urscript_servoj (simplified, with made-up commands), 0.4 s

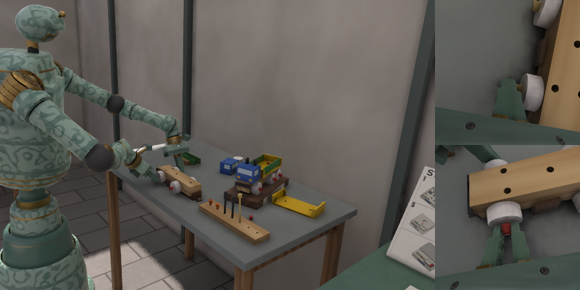R joints 57 23 -93 101 27 -71 -87, 482 -5 27, 64 29 -71, 42 -91 0, 13. L joints 65 14 -72 55 90 -68 -12, 603 52 34, 20 -38 -90, -91 -42 -2, 0. Torso joints 356. Base. Camera 376 -1480 658, 23 92 -31, 97 -23 4
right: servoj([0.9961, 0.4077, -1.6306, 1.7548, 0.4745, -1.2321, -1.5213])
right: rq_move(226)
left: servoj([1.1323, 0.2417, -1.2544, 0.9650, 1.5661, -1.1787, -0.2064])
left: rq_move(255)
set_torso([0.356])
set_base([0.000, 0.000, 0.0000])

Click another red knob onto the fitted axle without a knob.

right: servoj([0.9892, 0.4151, -1.6296, 1.7605, 0.4485, -1.2274, -1.5135])
right: rq_move(255)
left: servoj([1.1373, 0.2158, -1.2410, 0.9040, 1.6003, -1.1906, -0.2579])
set_base([0.000, 0.000, 0.0001])
